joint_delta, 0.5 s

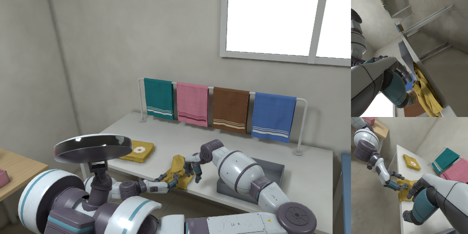R joints 128 66 -86 125 94 -56 -2, 627 -157 934, 5 2 -100, 49 87 4, 39, tips 22 29 153, 30 88 155, 6 88 154. L joints 78 49 -71 136 -22 -44 -11, 659 1 854, 100 -1 -9, 1 100 -2, 41, tips 21 -27 154, 30 -88 155, 6 -88 155. Torso joints 292. Base. Camera -375 -598 1816, 79 42 -44, 45 -89 -4

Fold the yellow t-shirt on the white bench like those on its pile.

R495503494525396521628501t500499500i500500500m500500500 L510512533540601445574501t500500500i500499500m500500500 B500500500
